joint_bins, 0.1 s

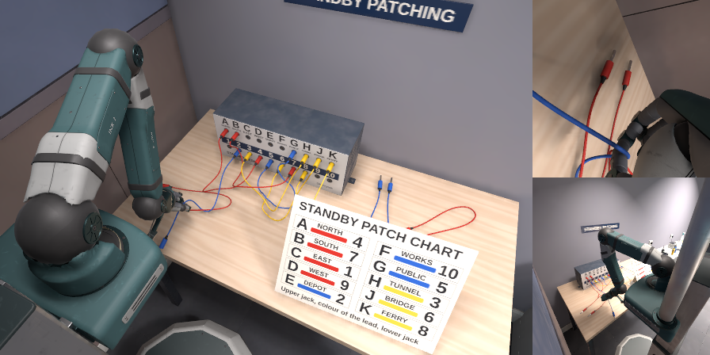R joints -19 67 137 -68 -59, 405 99 83, 48 -38 -79, 45 88 -14, 0, tips 17 38 106, 20 47 107, 7 45 63. Torso joints 792. Base. Camera -69 -433 963, 58 30 -76, 42 -91 -5

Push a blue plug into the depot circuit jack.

135 120 128 142 126 0 128 128 128 128 128 128 128 128 128 128 128 128 128
